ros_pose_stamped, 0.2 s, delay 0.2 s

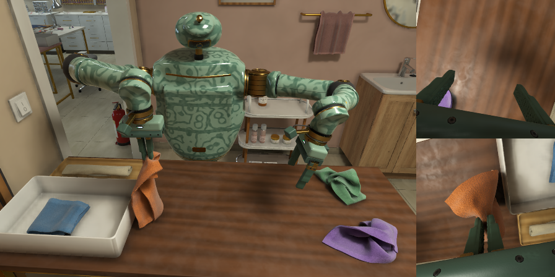R 513 -115 241, -1 2 -100, 1 -100 -2, 7. L 492 325 180, 0 -26 -97, -100 -1 0, 100. Base. Camera 1153 99 686, -86 -5 -51, -6 100 0
right_pose: {position: {x: 0.5129, y: -0.1152, z: 0.2408}, orientation: {x: -1.000, y: -0.006, z: 0.003, w: 0.012}}
right_gripper: {position: 0.0072}
left_pose: {position: {x: 0.4917, y: 0.3255, z: 0.1803}, orientation: {x: 0.704, y: -0.698, z: 0.090, w: 0.093}}
left_gripper: {position: 0.0997}
base: {forward: 0.0000, left: 0.0000, turn_left: 0.000}

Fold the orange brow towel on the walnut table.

right_pose: {position: {x: 0.5089, y: -0.0642, z: 0.2204}, orientation: {x: -0.998, y: -0.002, z: 0.003, w: 0.057}}
right_gripper: {position: 0.0049}
left_pose: {position: {x: 0.4917, y: 0.3258, z: 0.1801}, orientation: {x: 0.704, y: -0.698, z: 0.090, w: 0.093}}
base: {forward: 0.0000, left: -0.0001, turn_left: 0.000}
